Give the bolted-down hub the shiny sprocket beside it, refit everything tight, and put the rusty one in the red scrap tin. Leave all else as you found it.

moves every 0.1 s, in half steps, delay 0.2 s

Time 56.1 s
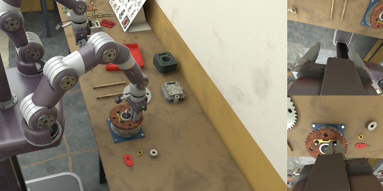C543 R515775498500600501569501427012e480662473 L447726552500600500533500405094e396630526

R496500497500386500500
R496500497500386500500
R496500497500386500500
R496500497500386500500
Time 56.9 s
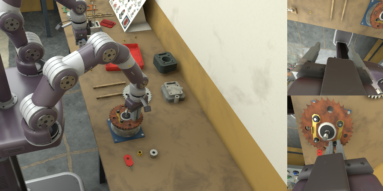C543 R515774498500600500560500580012e480663473 L447726552500600500533500405094e396630526

R499500498500410500500
R499500498500436500510
R499500498500466500506
hold
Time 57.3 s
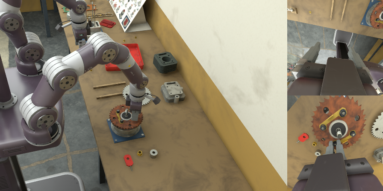C543 R515774497500600500497500600018e480663473 L447726552500600500533500405094e396630526

hold
R497496499
R497490499
R497486499500506500500
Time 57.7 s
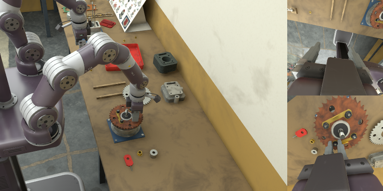C543 R515774497500600500492500600018e480663473 L447726552500600500533500405094e396630526

R499488498500528500500
R499494498500556500500
R499498498500584500500
R499498498500604500500
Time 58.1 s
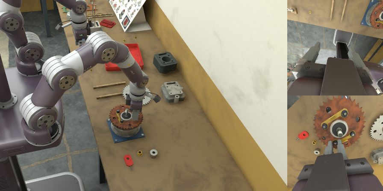C543 R515773497500600500514500599018e479661472 L447726552500600500533500405094e396630526

R497498499500612500500
R497498499500612500500
R497498499500612500500
R499498498498612501500
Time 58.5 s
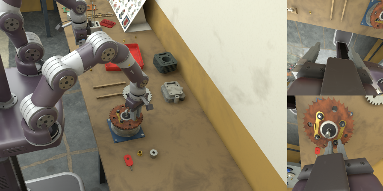C543 R515773497500600501582500557018e479661472 L447726552500600500533500405094e396630526

R499500498498612501500
R499500498500614500500
R497498499500614500500e505494502 Le500502500
R497498499500612500500
